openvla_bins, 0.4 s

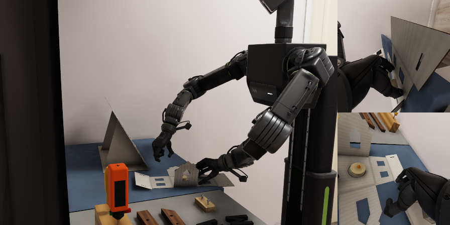R -18 195 1372, 8 97 22, -69 22 -69, 31, tips 13 9 91, 13 69 92, 5 36 63, -8 34 56, -18 33 50. L 118 259 1297, -77 64 1, 19 24 -95, 55, tips 9 -7 104, 15 -74 105, 3 -74 105, -10 -76 102, -23 -77 91. Base. Camera 487, 1 -99 -17

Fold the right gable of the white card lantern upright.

148 135 161 104 77 141 98 128 128 128 128 128 128 128 128 128 128 128 128 128 128 128 128 128 128 128 128 128 178 128 128 128 128 128 128 128 128 128 128 128 128 128 128 128 128 128 128
